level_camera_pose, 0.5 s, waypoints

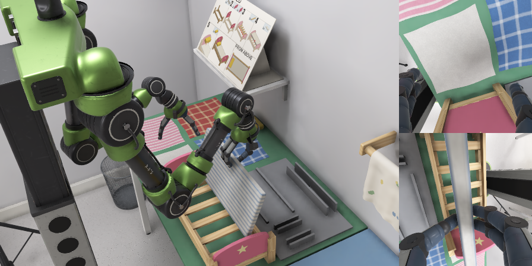R 31 1004 1140, -36 92 -11, -84 -38 -38, 15, tips 0 -16 144, 12 16 146, -12 16 145. L -171 1105 1440, 0 100 0, 100 0 -1, 126, tips 0 75 145, 12 -74 147, -12 -74 147. Base. Camera 1292, -5 61 79, 100 8 0
R508751535464592489416462462015t500500500i500500500m500500500 L457776610500600500600500499126t500500500i500500500m500500500 B500500500

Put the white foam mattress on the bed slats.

R507755535459590487417457463000t500517493i500482493m500483492
